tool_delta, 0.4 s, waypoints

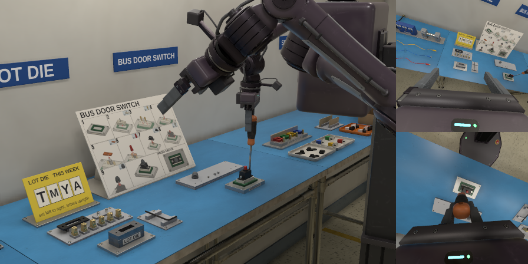R 172 404 1561, 0 100 1, -27 1 -96, 31. L -29 183 941, -55 64 53, 59 -16 79, 110. Base. Camera 1510, 0 26 97, 100 0 0

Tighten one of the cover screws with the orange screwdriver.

R502503496500501415490 L500500500500500500500 B500500500
